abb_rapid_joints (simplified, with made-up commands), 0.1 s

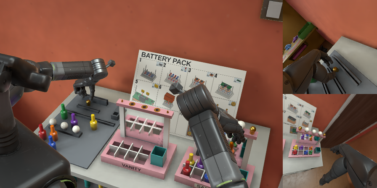R joints 106 63 -73 117 -107 98 -116, 459 -291 343, 0 0 -100, 96 -26 0, 96, tips 15 -12 123, 21 106 124, 4 106 125, -13 107 122, -28 104 102. L joints 84 38 -98 54 58 -89 115, 589 451 61, 0 0 -100, 7 -100 0, 27, tips 15 -26 124, 24 -68 125, 6 -67 125, -10 -40 66, -21 -39 60. Torso joints 265. Camera -201 -626 1039, 59 55 -59, 68 -73 -1
T_ROB_R: MoveAbsJ [105.6,62.8,-73.4,116.9,-107.4,97.8,-115.8], v10, fine, tool0;
T_ROB_R: g_MoveTo 96.0;
T_ROB_R: Set_thumb [15.0,-12.0,123.1];
T_ROB_R: Set_index [21.1,105.6,124.2];
T_ROB_R: Set_middle [4.0,106.3,125.3];
T_ROB_R: Set_ring [-12.5,106.7,121.6];
T_ROB_R: Set_little [-28.1,104.4,102.2];
T_ROB_L: MoveAbsJ [84.3,37.8,-98.1,53.6,58.1,-89.3,115.1], v10, fine, tool0;
T_ROB_L: g_MoveTo 27.2;
T_ROB_L: Set_thumb [15.2,-25.6,124.4];
T_ROB_L: Set_index [23.7,-68.1,125.5];
T_ROB_L: Set_middle [6.2,-67.4,125.3];
T_ROB_L: Set_ring [-10.0,-40.0,65.9];
T_ROB_L: Set_little [-21.4,-38.9,59.8];
Set_torso [265.5];

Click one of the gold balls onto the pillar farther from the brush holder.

T_ROB_R: MoveAbsJ [105.6,62.8,-73.4,116.8,-107.4,97.8,-115.8], v10, fine, tool0;
T_ROB_L: MoveAbsJ [83.6,37.0,-98.8,52.3,58.4,-88.0,115.2], v60, fine, tool0;
T_ROB_L: Set_thumb [15.2,-25.7,124.3];
T_ROB_L: Set_middle [6.2,-67.6,125.3];
T_ROB_L: Set_ring [-10.1,-39.9,65.6];
T_ROB_L: Set_little [-21.2,-39.0,59.9];
